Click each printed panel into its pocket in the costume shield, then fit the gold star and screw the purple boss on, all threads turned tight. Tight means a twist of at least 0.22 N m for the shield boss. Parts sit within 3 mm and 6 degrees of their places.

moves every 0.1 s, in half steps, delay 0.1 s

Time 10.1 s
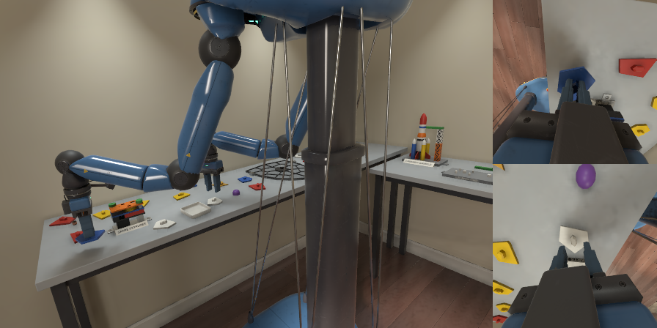C514 R458590513500600500587500451034e536546506 L372590432500600500448500585012e450547438

hold
R499520504
R496536507
R497534506
R500522503
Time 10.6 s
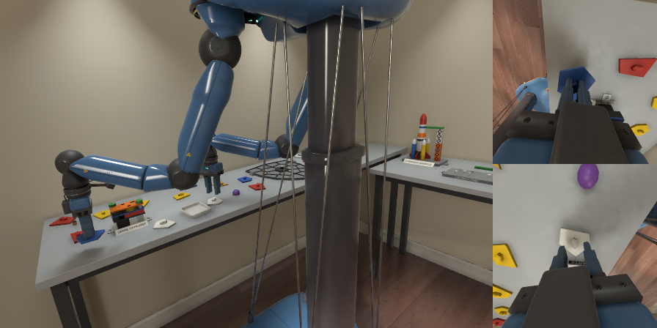C514 R457595514500600500587500451034e536546506 L372590432500600500448500585012e450547438

hold
hold
R500500500
hold
hold
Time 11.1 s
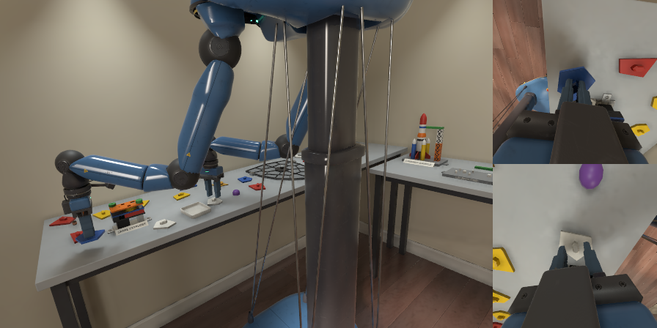C514 R457597514500600500587500451034e537546506 L372590432500600500448500585012e450547438

R500506497
R500514494
R500518494
R500518497
R500514500
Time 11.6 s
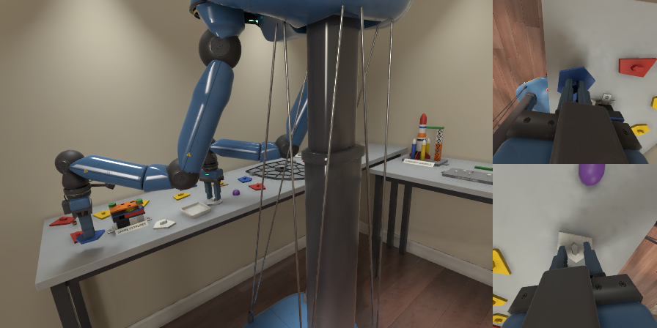C514 R457601513500600500587500451034e537546506 L372590432500600500448500585012e450547438

R500508500
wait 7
R501500499500500500466
hold
hold
hold
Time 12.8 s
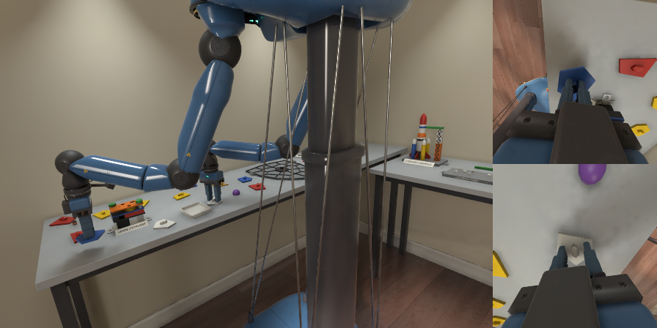C514 R457602513500600500587500451029e537546506 L372590432500600500448500585012e450547438

hold
hold
hold
hold
R500490500 L501496499
R500472500 L501492499
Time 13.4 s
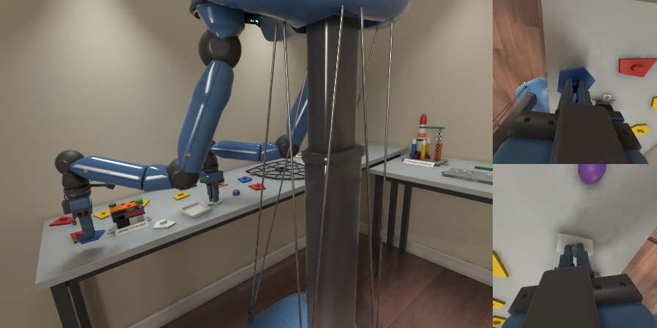C514 R457600513500600500587500451012e537546506 L372590432500600500448500585012e450547438

R507458504500492500500 L508468509499504504500
R521454513500480500500 L522430526498510513500
R537462523500466500500 L543418544500518520500
R552474533500454500500 L562434563500524523500
R560486539500444500500 L574460576500530520500
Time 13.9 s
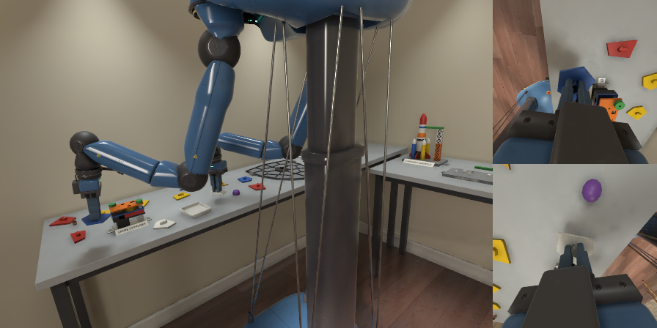C514 R465591517499600500597501474012e543549507 L380575441486599500459494591012e461551440

R566496542500438500500 L584484583500534511500
R569500545501434499500 L590498589500536506500
R569500545501434499500 L591502590500536503500
R569500545501434499500 L592502589501536501500
R570500543501432499500 L592502589503536500500
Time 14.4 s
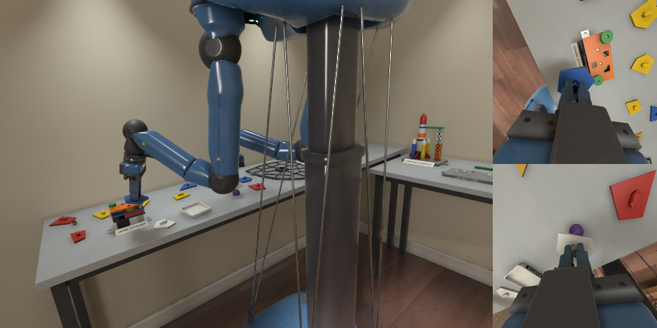C514 R483590530499600500594501535012e558553508 L404572465479598505492493599012e483554441

R570500543500432500500 L592512589501536496500
R569500545500434500500 L595530589497536489500
R569500545501434499500 L597556587492536480500
R569500545501432499500 L598584583485536473500
R569500545501432499500 L598578583483536477500
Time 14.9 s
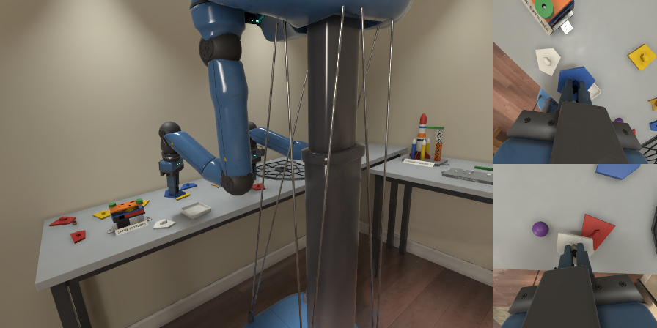C514 R503590542499600499554501584012e570554505 L430584488494600504524498597012e490554437

R569500545501434499500 L595546586492536489500
R569500545501434499500 L594520587499534496500
R572500545501432499500 L594506587500534497500
R572500545501432499500 L594502587500536497500
R569500545501434499500 L592502586500536497500
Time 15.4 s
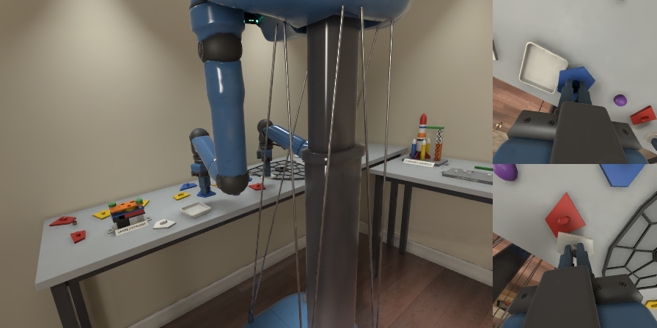C514 R523591555500600500493500600012e577554500 L456590512499600500555501584012e486554442

R567500546501434499500 L591502587501536499500
R567500546501432499500 L592500589501536499500
R569500545500432500500 L592500589501536499500
R569500545500432500500 L592500589500536500500
R563500542501438499500 L587500580500532500500
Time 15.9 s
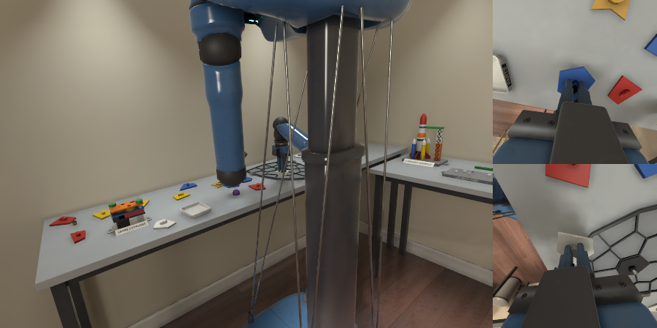C514 R541591567499600499435500576012e576554499 L480590536499600500580501560012e485552459

R553500535501450499500 L571500567500526497500
R538498527501464499500 L550500549500520497500
R522498517501476499500 L532500530501514499500
R511500506501486499500 L518500516
R504500501 L507500504500502500500
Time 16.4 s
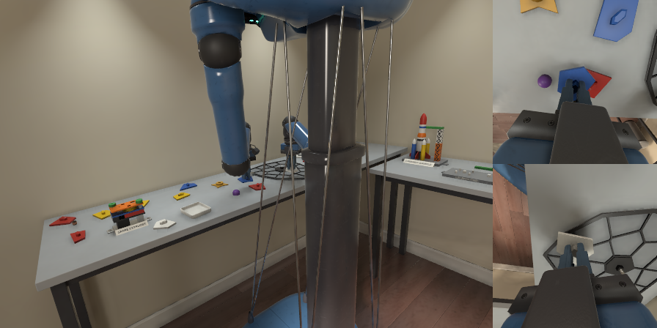C514 R551591573500600500414500552012e575554500 L493590548500600500588500547012e488549470

hold
hold
hold
B500498500
B501492500
B503483500
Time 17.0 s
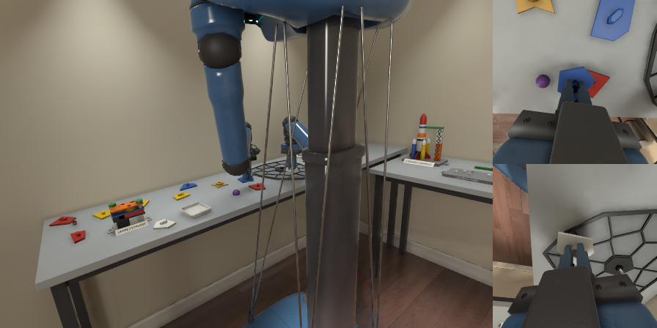C514 R552590575501600500414500552012e576554501 L494590549500600500589500546012e489549471

R504500501499500501500 L503500503 B506473500
R504502504 B508464500
B509457501
B510451501
B511446500
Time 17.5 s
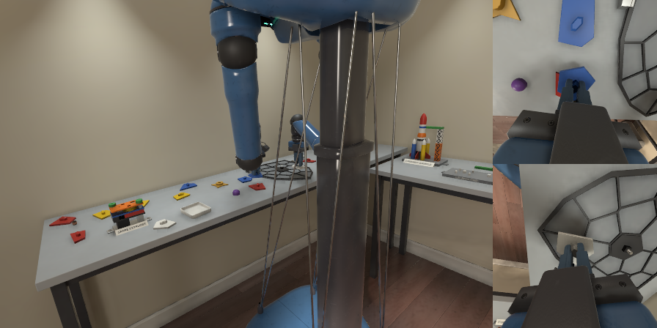C514 R566591590500600500414500552012e590554517 L508591564500600500589500547012e504549486

B512442500
B513440501
B513439501
B513438500
B512440500
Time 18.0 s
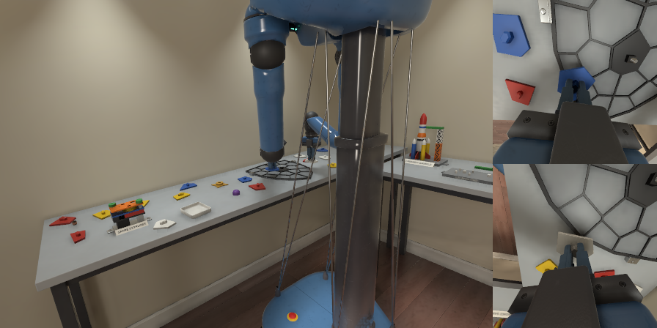C514 R589591615500600500414500552012e614554542 L532590590500600500588500547012e527549512

B512443500
B511447500
B510452501
B508459501
B507467500
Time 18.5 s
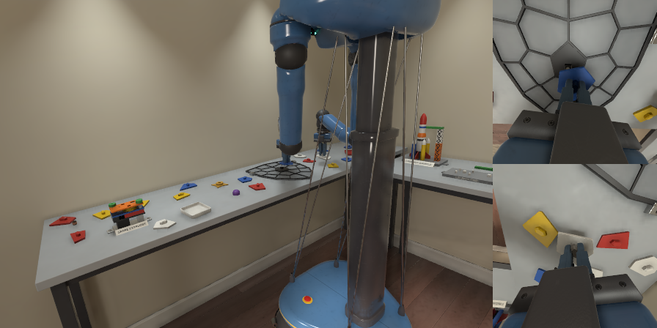C514 R609591637500600499414500551012e633554564 L551591611500600500588500547012e547549533

B505476500
B503484500
B501493500
hold
hold
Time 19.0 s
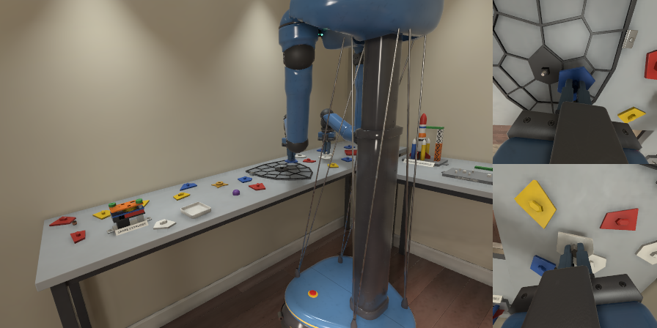C514 R614591642500600500414500551012e638554569 L556590616500600500588500547012e552549538

hold
hold
hold
hold
hold
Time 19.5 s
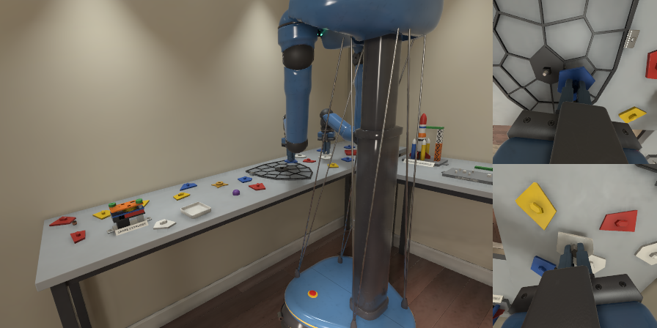C514 R614591642500600500414500551012e638554569 L556590616500600500588500547012e552549538

hold
L501518507
L505536514
L506534511
L503522506
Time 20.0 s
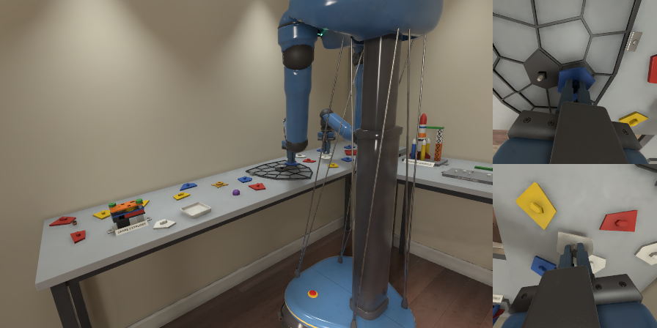C514 R614591642500600500414500551012e638554569 L557597618500600500588500547012e552549539

L500510500
hold
hold
hold
L499504499500498500500
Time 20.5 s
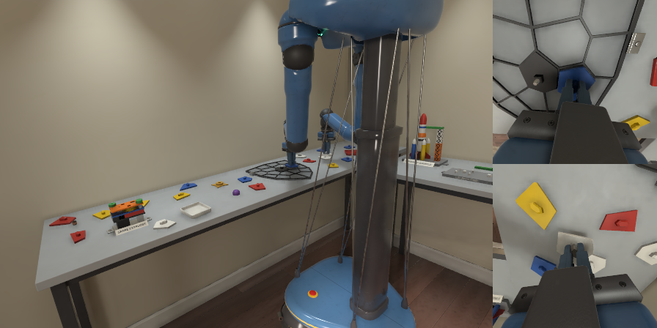C514 R614590642500600500414500551012e638554569 L557598618500600500588500547012e552549539

L499506496500496500500
L500506497
L500506500
L500510500
L500514500
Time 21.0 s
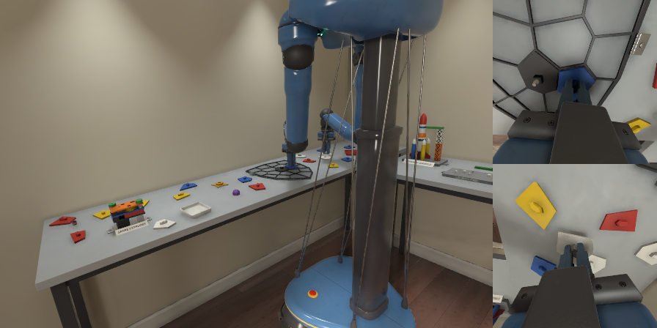C514 R614590642500600500414500551012e638554569 L557600618500600500588500548012e552549539

L500518500
L499524499
L499532499
L499538499
hold
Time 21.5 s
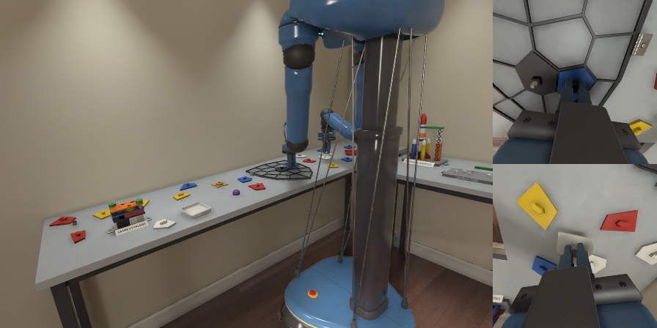C514 R614590641500600500414500551012e639554569 L557601618500600500588500548012e552549539

L499534499
L499520499
L499506499
L499500499
L499498499
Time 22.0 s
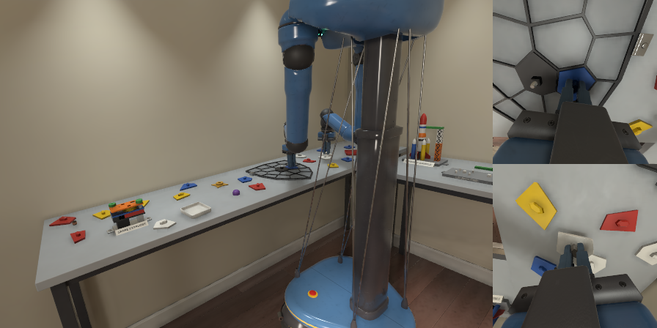C514 R614591642500600500414500551012e638555569 L557601618500600500588500548012e552550538

hold
hold
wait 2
L500498500500500500522
hold
hold
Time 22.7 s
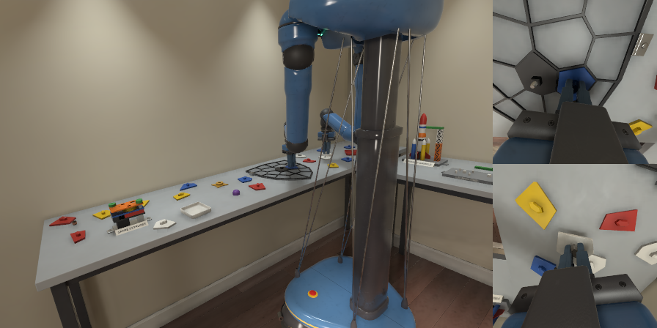C514 R614590642500600500414500551012e638554569 L557601618500600500587500548012e552549538

L499498499
hold
hold
L500490500
R500498500 L500470500
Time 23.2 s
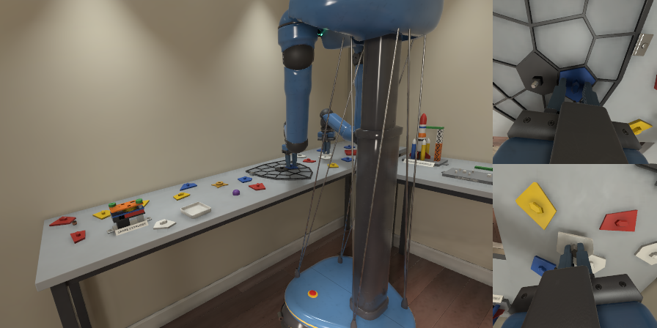C514 R614591642500600500414500551012e638554569 L557600618500600500587500548034e552549538

R492496494 L492458494500504500500
R476498481 L472456483500508500500
R458500468 L449466471500514500500
R441498457 L428484461500520500500
R428498447 L413498451500524500500
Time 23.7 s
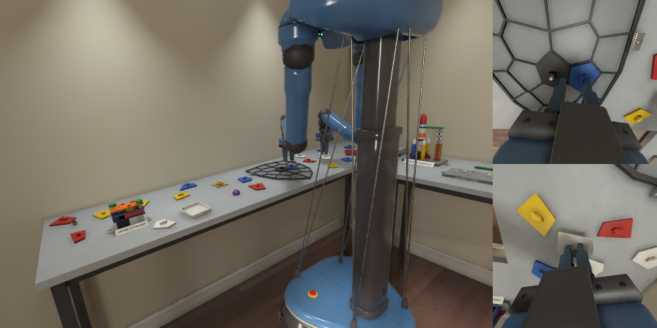C514 R607590637500600500414500552012e640554567 L549590613500600501591500541034e549551534

R420500441 L406502447499526501500
R416500440 L402500445499528501500
R416500440 L402500445500528500500
R417500438 L402500445500528500500
R417500438 L399500445499528501500
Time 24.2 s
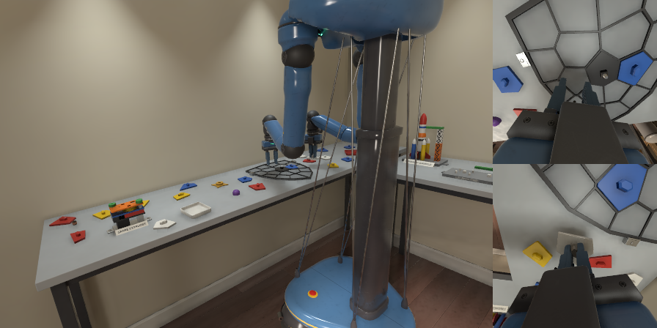C514 R585590621500600500414500551012e641554569 L522590598501600501599499516034e545553524

R416500440499498501500 L399502445499528501500
R416500440 L400502444500528503500
R423504444 L409504449500526503500
R435510454 L424508460499522501500
R454520467 L444516471499516501500
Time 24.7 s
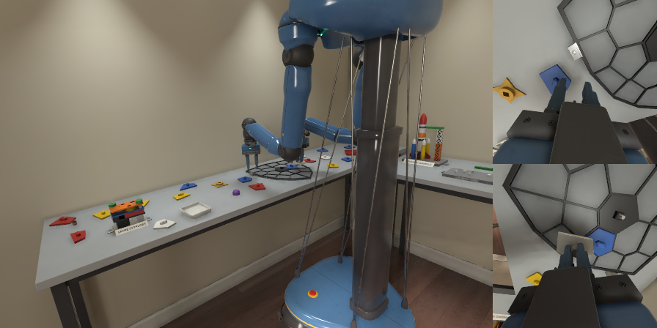C514 R563591604500600500414500551012e633554573 L496591584501600500600499490034e541553521

R471528481 L465526481499508501500
R486526491 L483526491500504503500
R494518497 L494520497
R499512499 L499512499
L500504500500500500500
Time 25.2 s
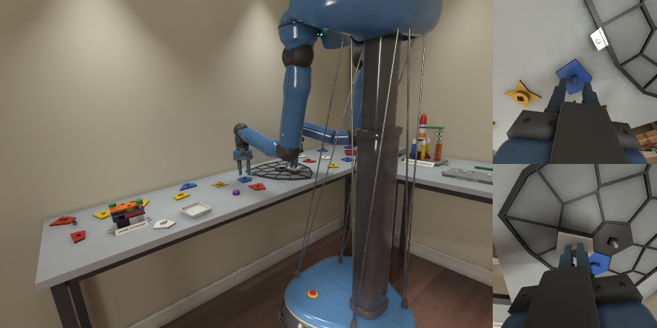C514 R558597600500600500414500551012e631554573 L489597580500600500599500484034e540553520

hold
hold
hold
L501500499
R501498501
hold
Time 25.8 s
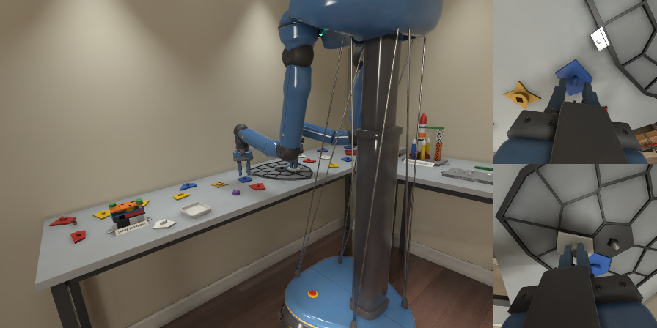C514 R558597600500600500414500551012e631554573 L490597580500600500599500484034e540553520

hold
hold
R503502503501502499500 L501500501
R504506504 L500502503500502500500
R503506503500502500500
R501506501 L500502500
